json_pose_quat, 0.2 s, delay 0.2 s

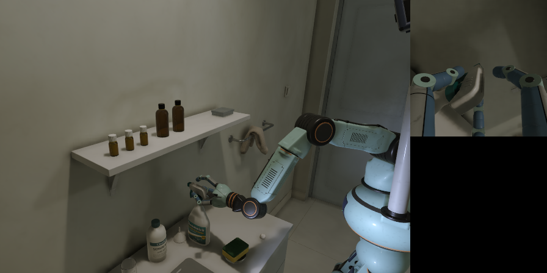R 580 468 261, 100 0 -4, 2 -86 50, 53, tips 0 -35 147, 30 17 146, -30 17 146. Camera -11 1194 809, 58 -75 -33, -79 -62 1
{"arm": {"position": [0.580, 0.468, 0.261], "rotation": [0.182, 0.695, 0.188, 0.670], "gripper": 0.053, "thumb": [0.000, -0.035, 0.147], "index": [0.030, 0.017, 0.146], "middle": [-0.030, 0.017, 0.146]}}

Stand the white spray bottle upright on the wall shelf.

{"arm": {"position": [0.580, 0.469, 0.261], "rotation": [0.180, 0.695, 0.189, 0.670], "gripper": 0.039, "thumb": [0.000, -0.025, 0.147], "index": [0.022, 0.013, 0.146], "middle": [-0.022, 0.013, 0.146]}}
